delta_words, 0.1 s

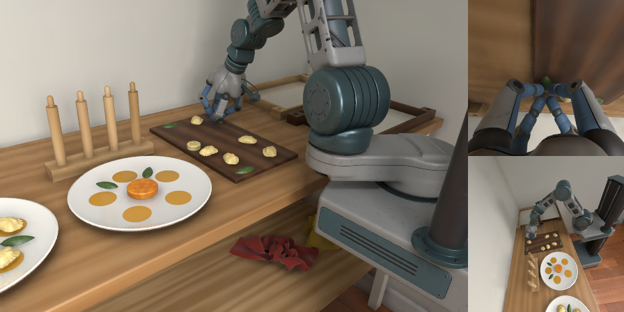R -42 398 1069, -33 90 29, -95 -30 -11, 13, tips 0 -19 156, 19 0 157, 0 13 154, -15 0 154. Base. Camera 435, 2 45 89, 100 -4 0

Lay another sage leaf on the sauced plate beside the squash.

R right 0 close 3t500503499i495500498m500500500r500500500 B500500500
